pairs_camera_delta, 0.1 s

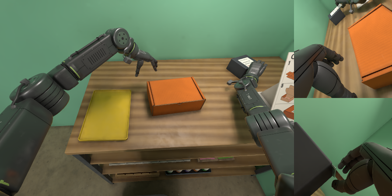R 585 -159 729, 68 -13 72, 17 -93 -33, 22, tips 13 22 105, 17 57 105, 3 56 106, -11 57 103, -24 59 91. L -3 -123 623, 5 63 77, -92 34 -22, 81, tips 13 9 104, 18 -86 105, 3 -88 105, -10 -89 102, -23 -87 86. Base. Head -3 49. Camera 531, 0 -65 -76

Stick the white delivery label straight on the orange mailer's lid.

R: position x=+0 y=+0 z=+0 grip=-9 thumb thumb_x=+0 thumb_y=+5 thumb_z=+0 index index_x=+0 index_y=-5 index_z=+0 middle middle_x=+0 middle_y=-6 middle_z=+0 ring ring_x=+0 ring_y=-6 ring_z=+0 little little_x=+0 little_y=-5 little_z=+0 | L: position x=+0 y=+0 z=+0 thumb thumb_x=+0 thumb_y=+0 thumb_z=+0 index index_x=+0 index_y=-2 index_z=-1 middle middle_x=+0 middle_y=+1 middle_z=+0 ring ring_x=+0 ring_y=+0 ring_z=+0 little little_x=+0 little_y=+0 little_z=+0 | base forward=+0 left=+0 turn_left=+0.0
